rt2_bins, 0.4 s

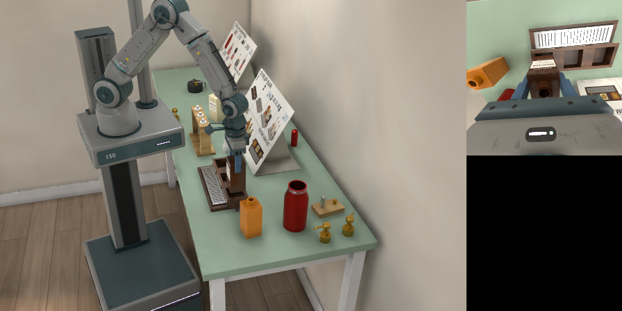R 430 304 164, 0 0 -100, -98 21 0, 56. Base. Camera 1642 -283 1077, -76 36 -55, 44 90 -1

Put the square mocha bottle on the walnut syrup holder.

0 127 125 118 128 128 126 149 128 128 128
